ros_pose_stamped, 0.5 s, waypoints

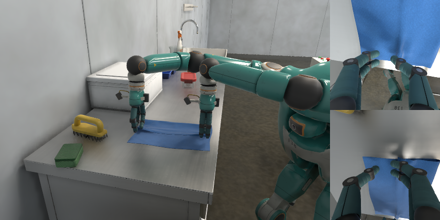R 650 -373 37, 8 10 -99, -66 -74 -13, 25, tips 0 -21 145, 12 20 147, -12 20 146. L 451 -205 37, 8 8 -99, -66 -74 -11, 24, tips 0 21 146, 12 -20 147, -12 -20 147. Camera 982 408 462, -47 -79 -39, -86 51 0
right_pose: {position: {x: 0.6500, y: -0.3731, z: 0.0370}, orientation: {x: -0.934, y: 0.353, z: -0.021, w: 0.060}}
right_gripper: {position: 0.0245}
right_thumb: {thumb_x: 0.0000, thumb_y: -0.0214, thumb_z: 0.1454}
right_index: {index_x: 0.0115, index_y: 0.0203, index_z: 0.1466}
right_middle: {middle_x: -0.0115, middle_y: 0.0202, middle_z: 0.1465}
left_pose: {position: {x: 0.4514, y: -0.2047, z: 0.0372}, orientation: {x: -0.934, y: 0.354, z: -0.022, w: 0.052}}
left_gripper: {position: 0.0244}
left_thumb: {thumb_x: 0.0000, thumb_y: 0.0213, thumb_z: 0.1457}
left_index: {index_x: 0.0115, index_y: -0.0202, index_z: 0.1466}
left_middle: {middle_x: -0.0115, middle_y: -0.0201, middle_z: 0.1467}

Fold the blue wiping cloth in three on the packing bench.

right_pose: {position: {x: 0.6742, y: -0.3466, z: 0.0592}, orientation: {x: -0.935, y: 0.354, z: -0.001, w: 0.009}}
right_gripper: {position: 0.0250}
right_thumb: {thumb_x: 0.0000, thumb_y: -0.0212, thumb_z: 0.1453}
right_index: {index_x: 0.0115, index_y: 0.0200, index_z: 0.1465}
right_middle: {middle_x: -0.0115, middle_y: 0.0203, middle_z: 0.1464}
left_pose: {position: {x: 0.4739, y: -0.1773, z: 0.0606}, orientation: {x: -0.935, y: 0.354, z: -0.003, w: 0.001}}
left_gripper: {position: 0.0247}
left_thumb: {thumb_x: 0.0000, thumb_y: 0.0211, thumb_z: 0.1457}
left_index: {index_x: 0.0115, index_y: -0.0201, index_z: 0.1468}
left_middle: {middle_x: -0.0115, middle_y: -0.0198, middle_z: 0.1470}
